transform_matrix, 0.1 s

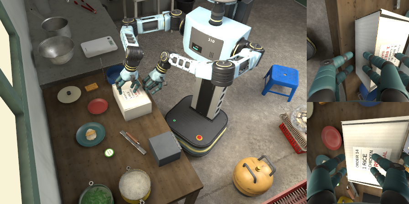R 549 -171 125, 23 -10 -97, -88 39 -26, 59, tips 19 -36 131, 19 39 132, -19 39 131, -19 -36 131. L 436 -117 69, 46 -20 -86, 79 -35 50, 22, tips 19 19 131, 19 -19 131, -19 -19 131, -19 19 131. Base. Camera 1075 488 1012, -48 -43 -77, -67 74 0
right matrix: -0.408 -0.883 0.233 0.549 -0.913 0.394 -0.105 -0.171 0.001 -0.255 -0.967 0.125; gripper: 0.059; thumb: 0.019 -0.036 0.131; index: 0.019 0.039 0.132; middle: -0.019 0.039 0.131; ring: -0.019 -0.036 0.131
left matrix: 0.404 0.790 0.461 0.436 0.915 -0.350 -0.201 -0.117 0.003 0.503 -0.864 0.069; gripper: 0.022; thumb: 0.019 0.019 0.131; index: 0.019 -0.019 0.131; middle: -0.019 -0.019 0.131; ring: -0.019 0.019 0.131
base: 0.000 0.000 0.000

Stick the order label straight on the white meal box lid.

right matrix: -0.407 -0.882 0.238 0.599 -0.913 0.393 -0.108 -0.181 0.001 -0.262 -0.965 0.120; gripper: 0.057; thumb: 0.019 -0.037 0.130; index: 0.019 0.037 0.131; middle: -0.019 0.037 0.131; ring: -0.019 -0.037 0.131
left matrix: 0.404 0.790 0.460 0.436 0.915 -0.351 -0.201 -0.117 0.002 0.503 -0.865 0.069; thumb: 0.019 0.020 0.131
